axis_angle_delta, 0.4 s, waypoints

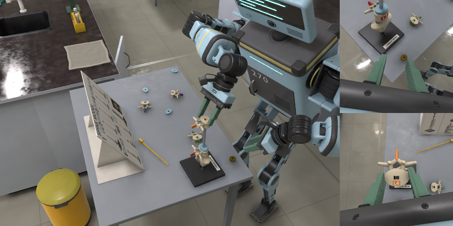R 560 74 286, 49 -2 -87, -4 -100 0, 42. L 448 199 179, 23 -63 -74, -94 -34 -1, 38. Base. Camera 1137 655 1057, -44 -60 -67, -80 61 -2

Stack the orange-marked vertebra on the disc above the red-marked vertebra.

right position: 0.1 0.1 -5.7; rotation: -0.45 -0.89 0.12 0.1; gripper: 3.3
left position: 0.0 0.0 0.0; rotation: 0.14 -0.99 0.08 0.1
